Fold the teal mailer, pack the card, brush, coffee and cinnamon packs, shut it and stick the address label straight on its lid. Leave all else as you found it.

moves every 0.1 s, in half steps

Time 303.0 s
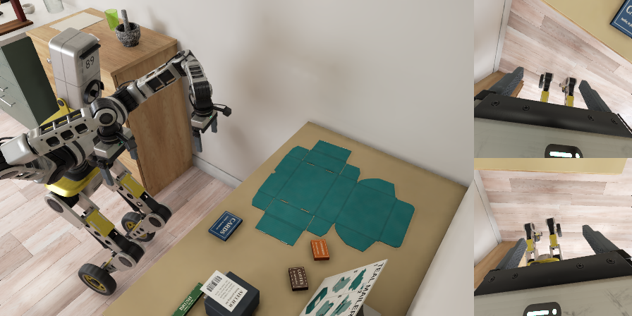C543 R406703456500600500460500408110e341666429 L463729521500600500460500408110e442685589

hold
R500494500 L500494500
R500482500e500482500 L500482500e500482500
R500464500e500464500 L500464500e500464500
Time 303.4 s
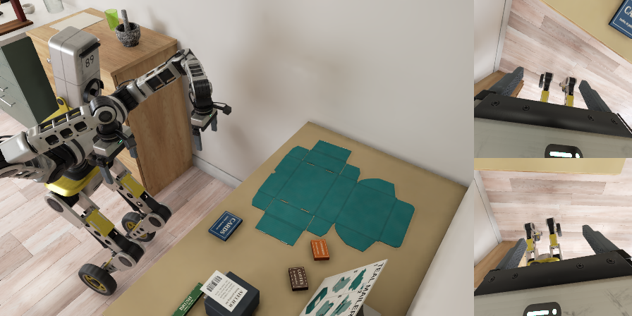C543 R406700456500600500460500408110e341665429 L464726521500600500460500408110e442684589

R500452500e500454500 L500452500e500454500
R500448500e501454503 L500448500e498454499
R500452500e501456503 L500452500e498456499
R500458500e500460500 L500460500e500460500
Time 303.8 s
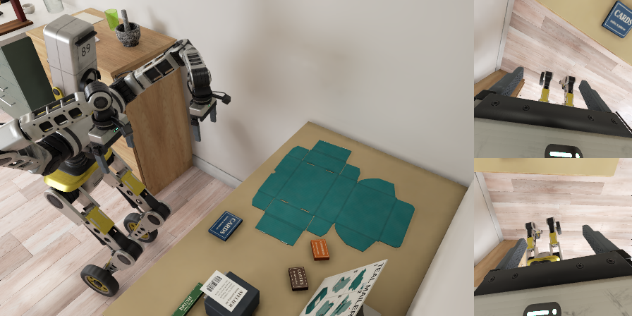C543 R406690456500600500460500408110e341655430 L463716521500600500460500408110e441674589

R500468500e499462497 L500468500e502462501
R500484500e500472496 L500482500e503472503
hold
hold
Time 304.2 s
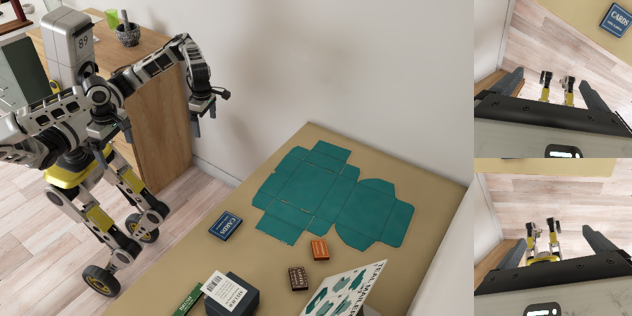C543 R406687456500600500460500408110e341649429 L463713521500600500460500408110e442668589

hold
hold
hold
B500500506
B500500521
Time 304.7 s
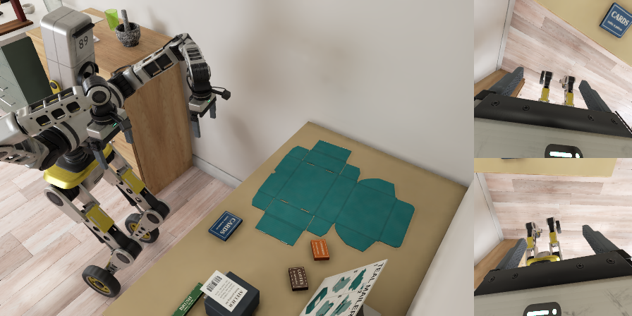C543 R406687457500600500461500408110e342649429 L463712522500600500461500408110e441668590

B500500539
R501498503 L501500503 B500500553
R501500503 L500500504 B500500562
R501500503 B500500564
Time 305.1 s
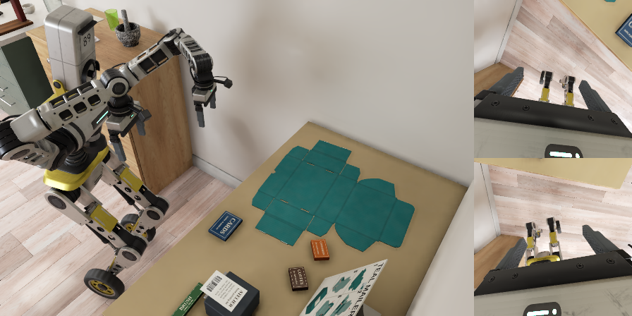C543 R417686467500600500474500403110e357649430 L464712540500600500474500403110e432668604

B500500560
B500500550
B500500535
R499500497 L501500498 B500500517
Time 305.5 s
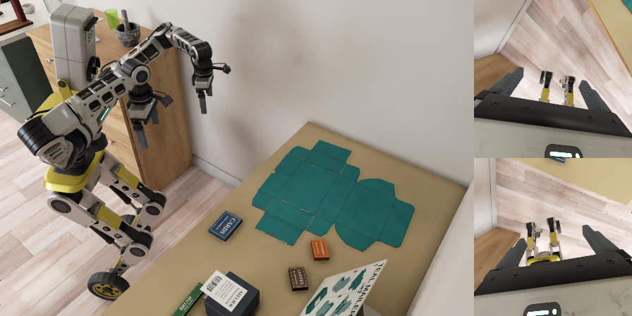C543 R427686479500600500489500401110e373649434 L462712558500600500489500401110e421668617

L502500496 B504500502
B512500495
B522500492
B532500489
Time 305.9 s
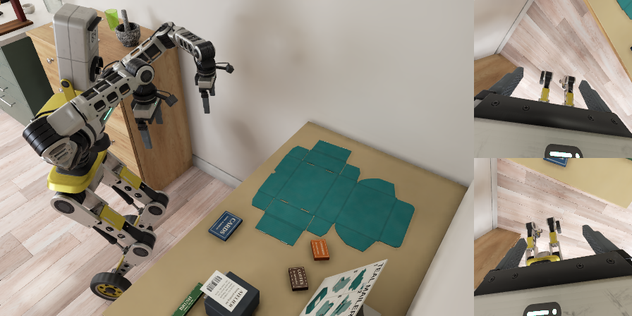C543 R431686478500600500489500401110e377649433 L467712557500600500489500401110e426668615

R503500499 B541499486
B549499484
B556499483
B562499481
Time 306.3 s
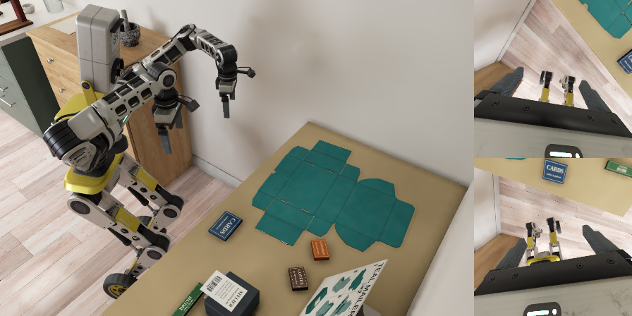C543 R448686471500600500484500401110e392649429 L488712548500600500484500401110e450668609

B566499479
R501502498 L501500498 B568499477
B569499477
B568498478
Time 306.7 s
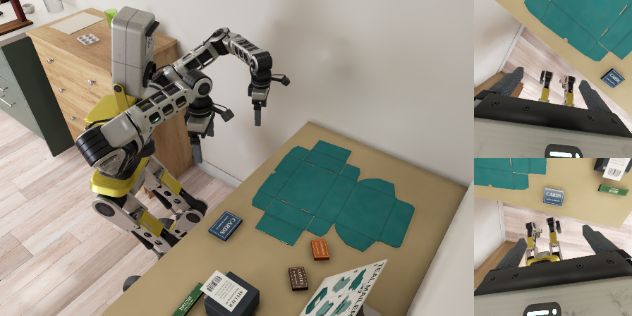C543 R473687461500600500478500402110e414649422 L517712535500600500478500403110e483668598

B567498479
B564499479
B559499480
B552499483
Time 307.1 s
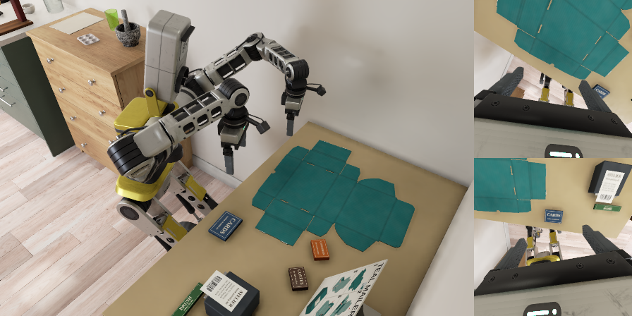C543 R495687449500600500472500404110e434649414 L545713520500600500472500404110e515668585

B545499485
B537500488
B528500491
B518500494
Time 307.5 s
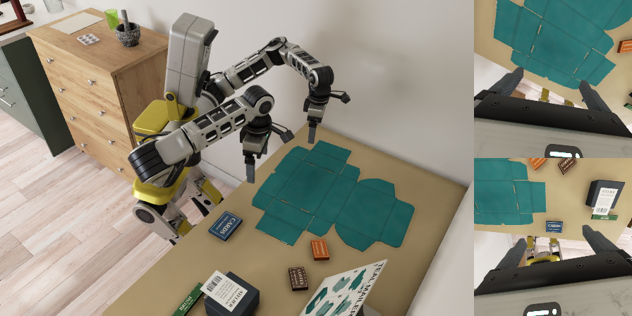C543 R509687441500600500468500405110e446649408 L561713510500600500468500405110e533668576

B509500497
hold
hold
hold
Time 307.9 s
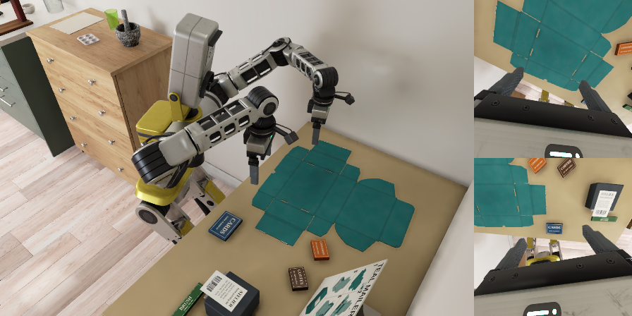C543 R510687440500600500468500405110e448649408 L562712509500600500468500405110e535668575

R500500500
hold
hold
R520526504500502500500 L516514504500468500500
R540554508501506498484 L531528509499438502486
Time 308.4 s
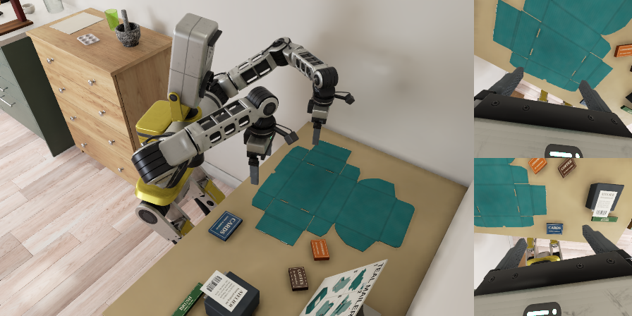C543 R511688440500600500467500406110e449650408 L563713509500600500476500403110e535669575

R550566510503508499500 L540536512499426502500
R550562510503506499472e539508505 L538536514497426501473
R548562509503506499500e539508510 L536534513497424501500
R550564510501506498484e542512509 L538534512499424502485
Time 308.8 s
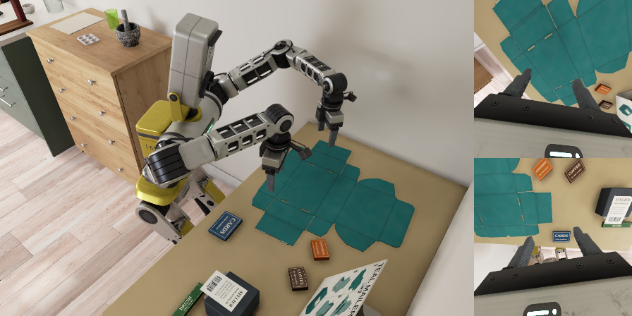C543 R522702443501600502463502407078e458652409 L572721512499600498531499405082e537672576

R550564510501506498500e544514508 L538534512499426502500
R548562509503506499500e544516508 L537534511499426502493
R547562511503508499500e544518510 L536534513499424502500
R548562509501508498500e545520512 L537534511501424503500
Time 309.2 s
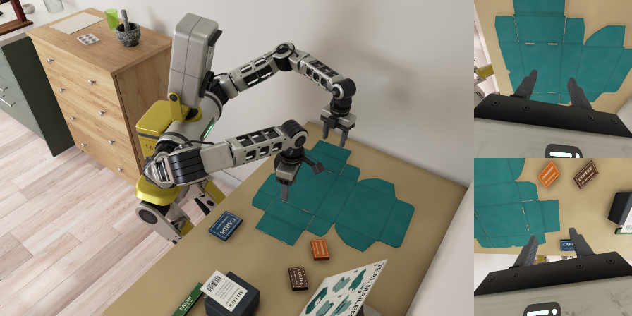C543 R532716445501600503458503409062e468655411 L580728515498600497577500436060e538674575

R548562509501506498500e547522513 L537532511501426503500
R547562511503506499497e547526513 L537534511499426502500
R549564512503506499497e546528515 L538534512499426502500
R550564510503506499500e546534515 L538534512500426504500
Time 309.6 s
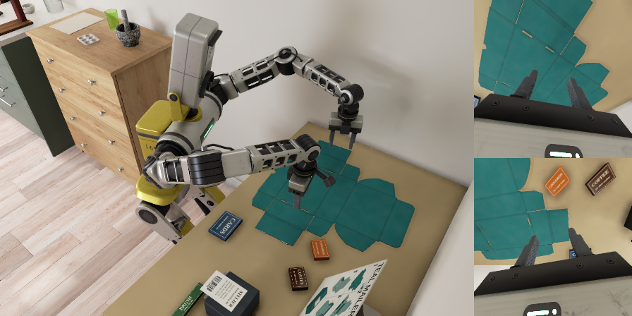C543 R543730447502600504454504412059e478661414 L588736517498600496599502486060e540677572

R548562509501506498500e546546508 L537534511500426504500
R548562509501506498500e544550508 L537534511501424503500
R546562510503506497500 L537534511501424503500
R542562509503506497500 L536534513500426504500
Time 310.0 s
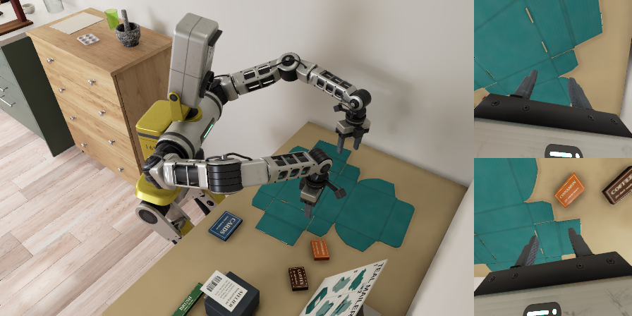C543 R553743449503600505450506414059e488671417 L596743520497600495591505541060e542681568

R532560507501506498500 L536536513500428504500
R524560506 L535538510501432503500
R516558502 L529548508501444503500
R508558501 L519562506501460503500
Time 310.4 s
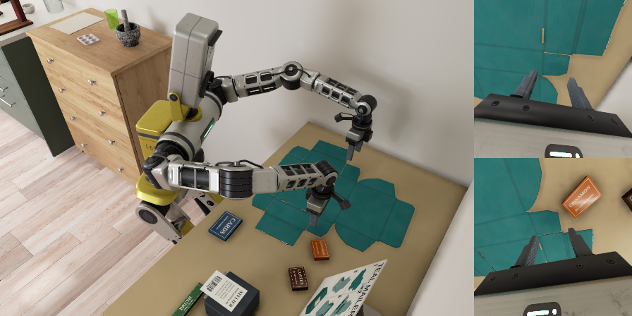C543 R559756450503600506447507415059e494679419 L603752522496600494561507579060e544688563

R504556502 L509578504501480503500
R500552500 L504580502500494500500
R498534499 L500554500
hold
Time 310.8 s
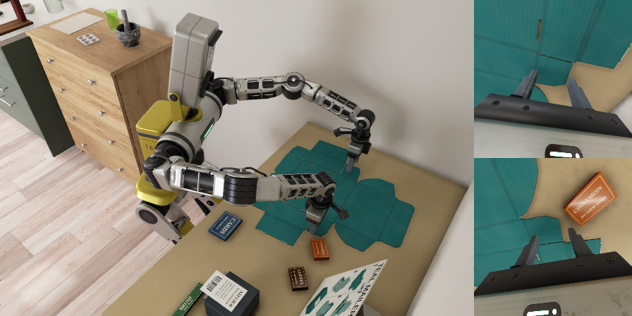C543 R559767450504600506447507415059e496684419 L604767522496600494553507585060e545697561

hold
hold
R507498505 L506498507
R512500512 L511502511
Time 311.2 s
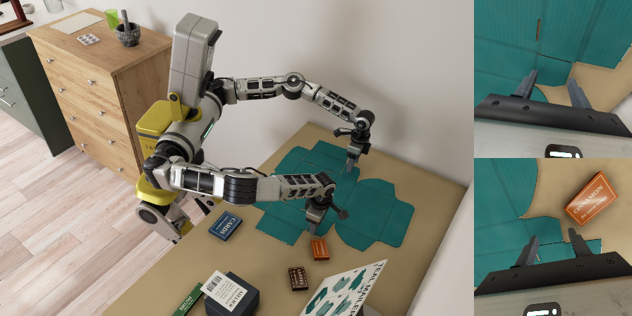C543 R559767451504600506447507415059e497685420 L605766523496600494553507585060e545697561

R511520511 L508520508
R504538506 L502538501
R501538503 L501536498
R503522503 L497522497
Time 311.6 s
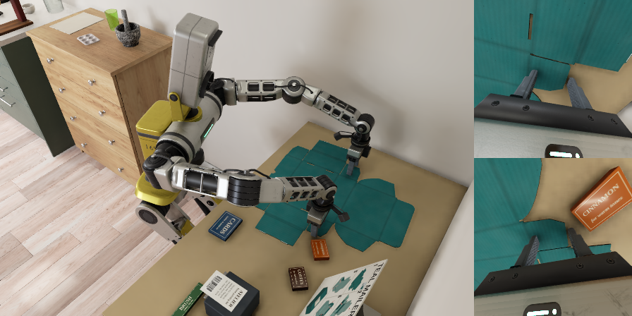C543 R561772452504600506447507415059e499689422 L605772524496600494553507584060e545701559

R505508509 L495506491
R508504512 L493506486
R509504515 L490504483
R508502512 L491504485
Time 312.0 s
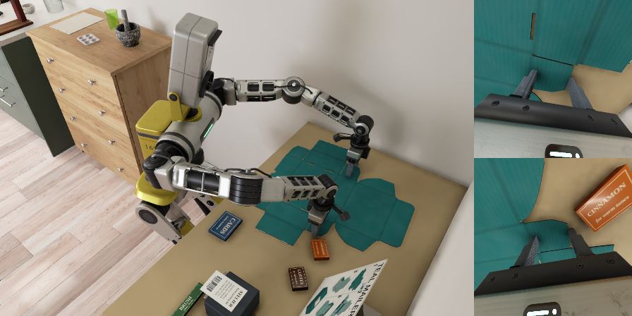C543 R562773454503600504447505415060e500689424 L605773523497600495553505585062e545700559

hold
R506500511 L493502486
R504496510506500496500 L492498488494500504500
R504490510509500495500 L492492488
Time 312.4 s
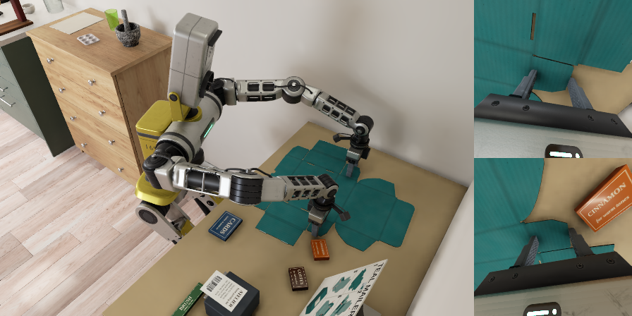C543 R562773454503600504447505415060e500689424 L605773523497600495552505585062e545700560

R504474510509500495500 L493474486491502505500
R507458514 L490458483491502505500
R510448522506500496500 L488452478
R512450524 L484454476
